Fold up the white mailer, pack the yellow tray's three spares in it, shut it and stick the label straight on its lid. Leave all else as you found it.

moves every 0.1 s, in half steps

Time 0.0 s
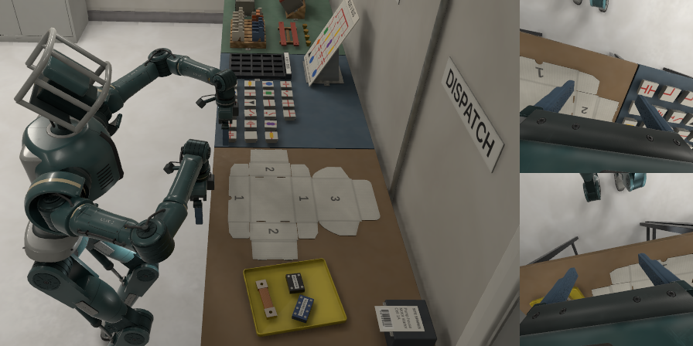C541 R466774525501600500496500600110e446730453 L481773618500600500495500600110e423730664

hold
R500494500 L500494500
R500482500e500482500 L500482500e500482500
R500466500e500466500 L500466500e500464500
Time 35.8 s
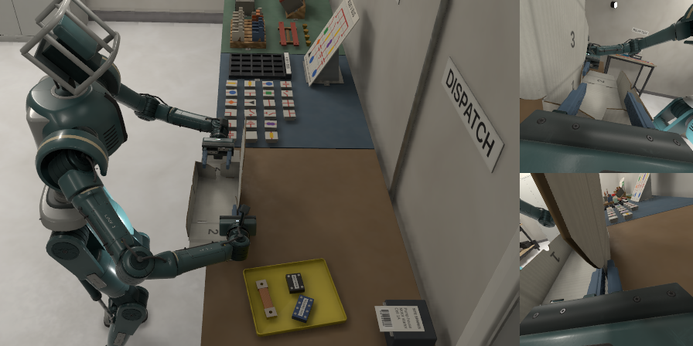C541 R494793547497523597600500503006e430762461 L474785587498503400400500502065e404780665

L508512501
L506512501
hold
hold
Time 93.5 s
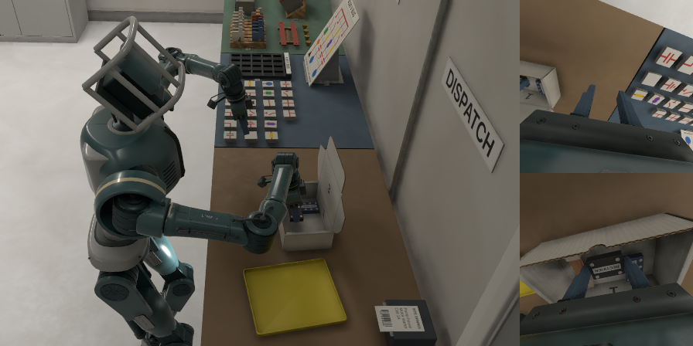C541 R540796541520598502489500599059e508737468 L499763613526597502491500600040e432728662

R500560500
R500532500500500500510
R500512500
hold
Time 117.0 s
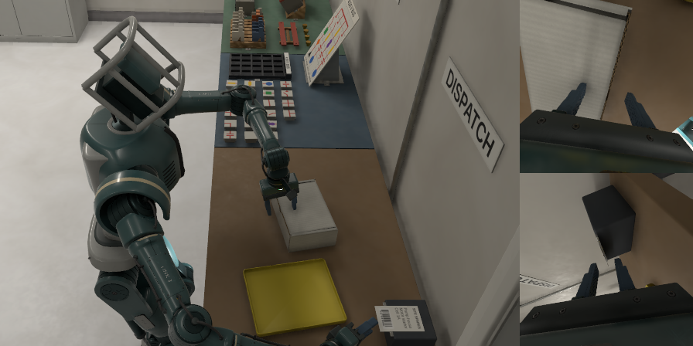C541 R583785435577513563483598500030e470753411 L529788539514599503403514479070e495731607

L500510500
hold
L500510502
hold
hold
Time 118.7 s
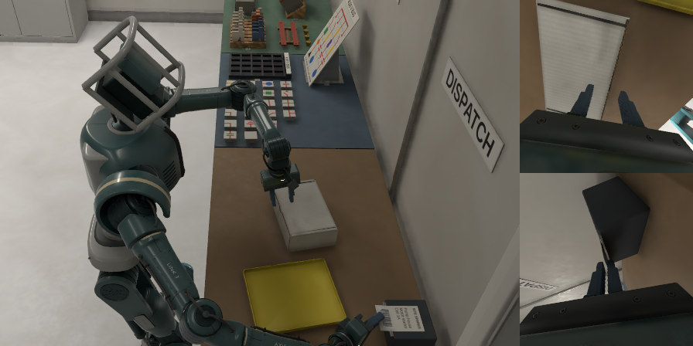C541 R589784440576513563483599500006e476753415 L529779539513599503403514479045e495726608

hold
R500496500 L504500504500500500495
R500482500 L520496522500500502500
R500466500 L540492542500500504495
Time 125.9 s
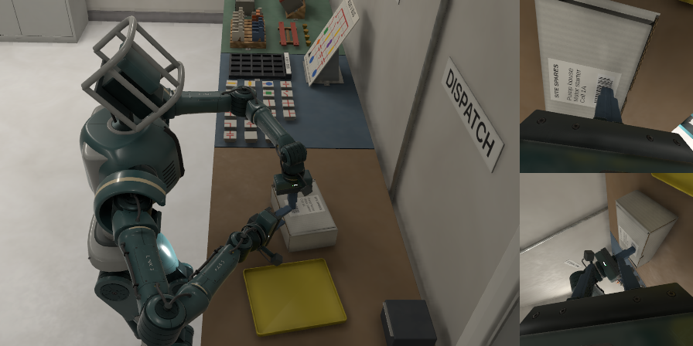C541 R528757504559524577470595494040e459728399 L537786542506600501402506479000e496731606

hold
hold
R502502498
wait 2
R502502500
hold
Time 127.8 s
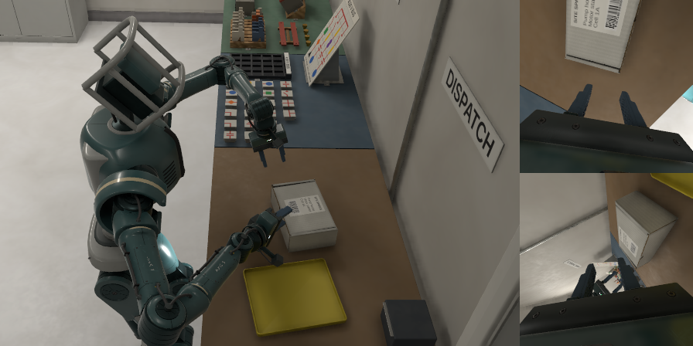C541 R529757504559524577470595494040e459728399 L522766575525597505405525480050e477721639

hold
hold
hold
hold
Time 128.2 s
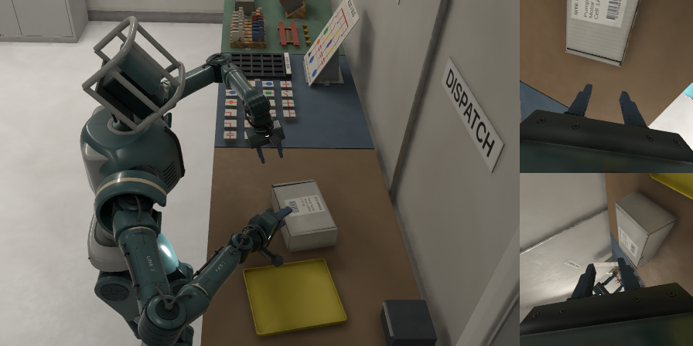C541 R529758504559524577470595494040e459728399 L521766576525597506405526480050e475721641

hold
hold
hold
hold
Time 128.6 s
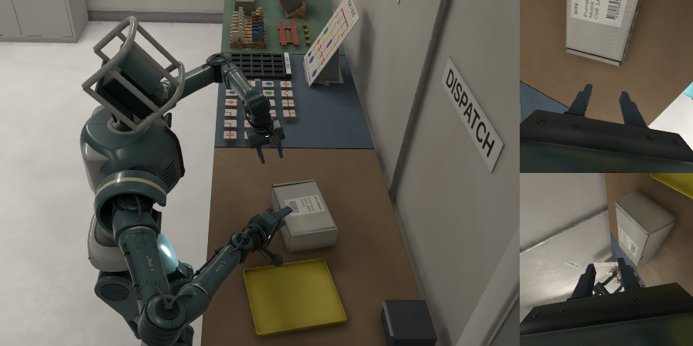C541 R529758504559524577470595494040e459728399 L521766577525597506405526480050e475721641

hold
hold
hold
hold
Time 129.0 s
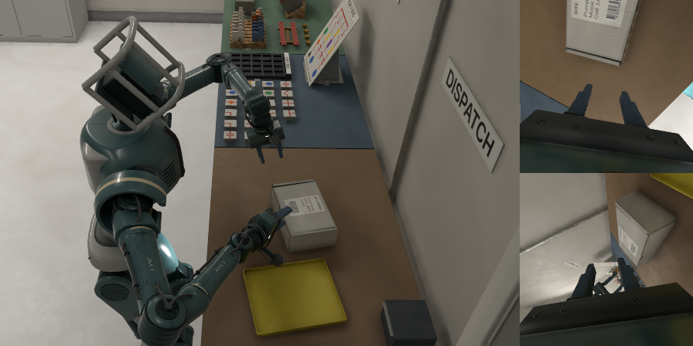C541 R529758504559524577470595494040e459728399 L521766577525597506405526480050e475721641

done
